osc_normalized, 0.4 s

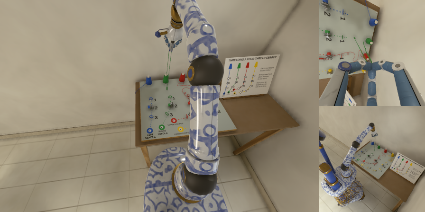R 688 -1 1144, 42 4 -91, 88 -28 39, 0, tips 0 -6 135, 5 4 135, -6 4 135. Base. Head -6 51. Camera 16 142 1457, 62 -7 -78, -11 -99 0

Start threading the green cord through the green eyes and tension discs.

[-0.003, -0.006, -0.008, 0.000, 0.000, 0.000, 1.00, 0.000, 0.000, 0.000, 0.000, 0.000, 0.000, 0.000, 0.000, 0.000, 0.000, 0.000, 0.000, 0.000, 0.000]
